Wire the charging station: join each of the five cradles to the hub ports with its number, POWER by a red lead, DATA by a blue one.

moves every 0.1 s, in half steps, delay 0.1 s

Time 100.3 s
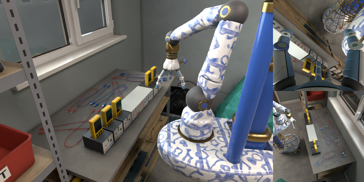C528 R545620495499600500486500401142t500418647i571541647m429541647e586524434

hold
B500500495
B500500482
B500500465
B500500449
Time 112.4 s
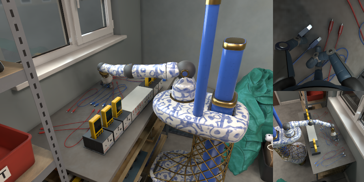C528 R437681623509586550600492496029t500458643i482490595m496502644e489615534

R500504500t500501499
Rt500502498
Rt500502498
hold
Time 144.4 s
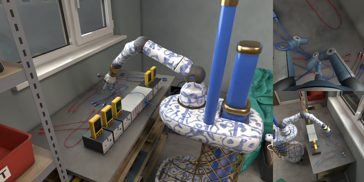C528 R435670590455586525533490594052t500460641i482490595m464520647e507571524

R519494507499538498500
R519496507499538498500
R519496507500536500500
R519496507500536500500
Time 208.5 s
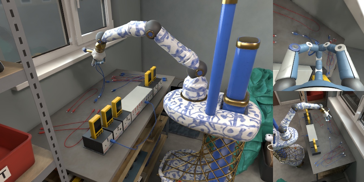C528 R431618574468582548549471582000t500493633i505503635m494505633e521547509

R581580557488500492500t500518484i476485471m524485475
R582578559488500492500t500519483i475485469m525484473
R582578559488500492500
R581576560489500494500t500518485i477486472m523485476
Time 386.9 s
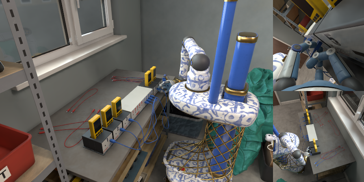C528 R540676587416503446492598517013t500486645i482490595m496507645e597594617

R497500500492502494500
R502498499485500489500
R500498497488500492500
hold
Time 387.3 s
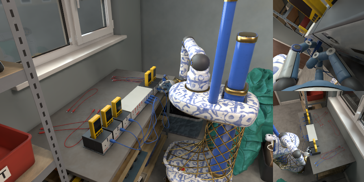C528 R541676587416504446497599510013t500486645i482490595m496507645e596593617

hold
Rt500498499m491505500
Rt500486500
Rm489501500
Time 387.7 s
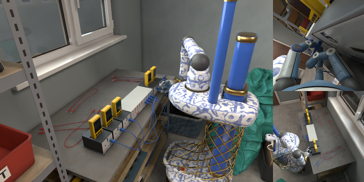C528 R541676587416503446498600509018t500482644i482490595m493510644e596593617

Rt500487499m487500500
Rt500487498m494499501
Rt500487498m499499502
Rt500492498
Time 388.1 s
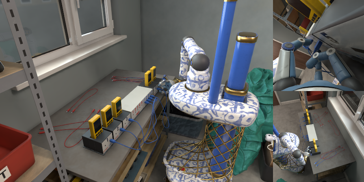C528 R541676587416503446498600509035t500464643i482490595m483510645e596593617

Rt500498499
hold
hold
R518496508
R537494516
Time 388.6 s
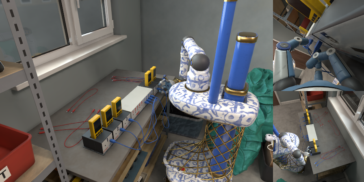C528 R542675587416503446498600509035t500462642i482490595m484509646e597593617

R555492524
R570488532
R587480543
R597468551
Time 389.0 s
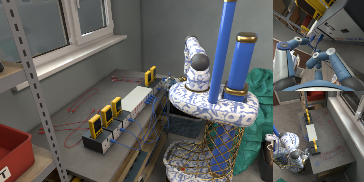C528 R557672594415504447498600509035t500462642i482490595m485509646e605591616

R577436544500498500500
R551408532
R530410519
R519430513
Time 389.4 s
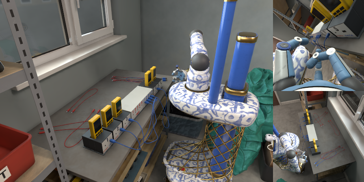C528 R570656602416504446499600510035t500462642i482490595m485509646e610577612

R511460506
hold
hold
hold
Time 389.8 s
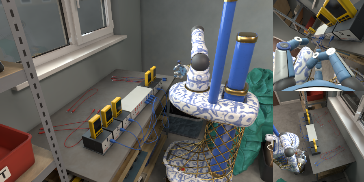C528 R571651603416504446498600509035t500462642i482490595m485509646e610574610

Rt500499501i501500506m498501502
Rt500490504i509505528m484509505
Rt500475507i545526553m468518506
Rt500463504i572541548m455526500
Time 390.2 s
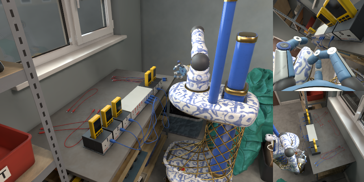C528 R571651602416504446498600509046t500451646i491495624m471517652e610574610

Rt500469501i577544524m464521497
Rt500482498i547527503m473516493
Rt500492498i528516493
hold
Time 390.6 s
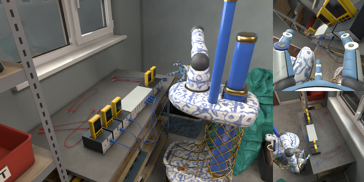C528 R571651602416504446498600509138t500420647i563536649m432539647e610574610

Rt500497499m497502499
Ri503502499
Rt500499500
Rt500501500
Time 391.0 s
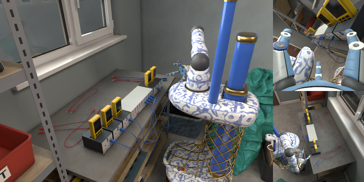C528 R571651602416504446498600509142t500417646i571541646m429541646e610574610

R489492509506498498500t500508500i494497500m505497500
R473480523516494491500t500513500i489494500m510494500
R449470541527488485500t500512500i490494500m510494500
R425462557538484480500t500509500i490494500m510494500
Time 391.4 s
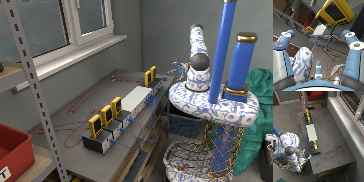C528 R566648607419515443503598521126t500429646i561536647m438536647e604567608

R406460565546480477500t500506500i490494500m510494500
R394464567550480475500t500505500i490494500m510494500
R387474565553480476500t500505500i490494500m510494500
R386484564554478477500t500506500i490494500m510494500
